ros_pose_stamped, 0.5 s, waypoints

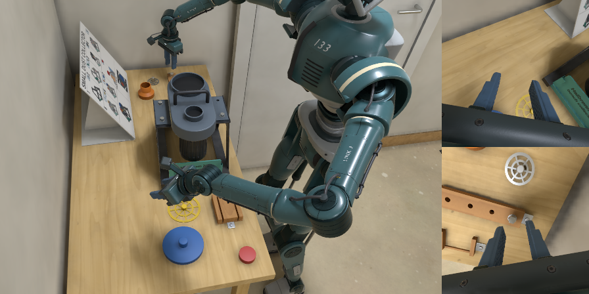R 421 -601 75, 0 0 -100, 50 -87 0, 32. L 550 153 186, 51 -51 -69, -71 -71 0, 45. Base. Camera 598 860 1084, -20 -67 -72, -97 22 6
right_pose: {position: {x: 0.4215, y: -0.6008, z: 0.0751}, orientation: {x: -0.966, y: -0.258, z: -0.001, w: 0.000}}
right_gripper: {position: 0.0319}
left_pose: {position: {x: 0.5498, y: 0.1530, z: 0.1860}, orientation: {x: 0.850, y: -0.351, z: 0.362, w: 0.151}}
left_gripper: {position: 0.0448}
base: {forward: 0.0000, left: 0.0000, turn_left: 0.000}

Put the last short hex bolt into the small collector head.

right_pose: {position: {x: 0.4191, y: -0.5949, z: 0.0341}, orientation: {x: -0.966, y: -0.257, z: 0.002, w: -0.001}}
left_pose: {position: {x: 0.5499, y: 0.1530, z: 0.1859}, orientation: {x: 0.850, y: -0.351, z: 0.362, w: 0.151}}
base: {forward: 0.0000, left: 0.0001, turn_left: 0.000}
